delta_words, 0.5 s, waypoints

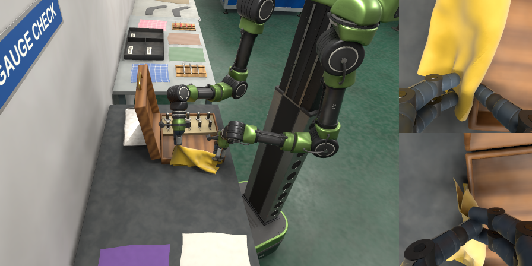R -31 876 903, 0 100 -1, -11 1 99, 0, tips 0 9 140, 12 12 145, -12 12 145. L 147 955 923, -21 98 -1, -12 -1 99, 14, tips 0 17 146, 12 -14 147, -12 -15 146. Base. Camera 1015, 5 66 75, 100 -7 0

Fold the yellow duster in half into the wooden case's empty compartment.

R right 0t500509494i500489496m500489496 L right 0 close 9t500499500i500509500m500509500 B500500500
